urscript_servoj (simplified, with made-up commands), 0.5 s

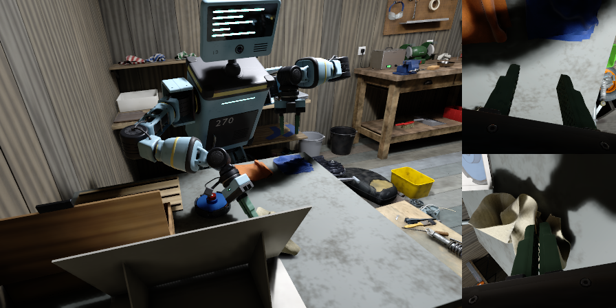R joints 109 48 -90 99 -135 49 143, 671 -226 35, 70 17 -69, -67 -16 -72, 4. L joints 138 30 -90 113 -80 86 -125, 452 71 180, 14 -8 -99, 48 88 -1, 44. Torso joints 360. Base. Camera 1261 -553 558, -83 38 -42, 44 89 -7
right: servoj([1.8970, 0.8444, -1.5678, 1.7287, -2.3525, 0.8533, 2.5000])
right: rq_move(246)
left: servoj([2.4147, 0.5184, -1.5695, 1.9786, -1.3929, 1.5060, -2.1746])
left: rq_move(153)
set_torso([0.360])
set_base([0.000, 0.000, 0.0000])

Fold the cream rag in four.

right: servoj([1.9027, 0.8370, -1.5653, 1.7185, -2.3419, 0.8562, 2.4914])
right: rq_move(207)
set_base([0.000, 0.000, 0.0001])
